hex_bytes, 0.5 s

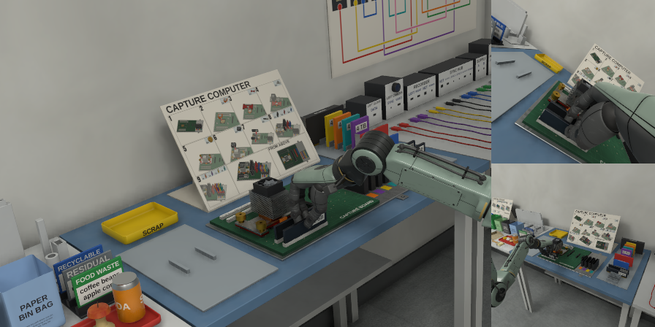R 62 638 1281, -20 96 18, -61 -27 75, 0, tips 20 47 147, 32 66 150, 5 67 150, -13 51 67. Base. Camera 1493, -4 36 93, 99 11 0

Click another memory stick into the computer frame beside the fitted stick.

80582777B800800800FFF800800800800800800800800800800800800800800800
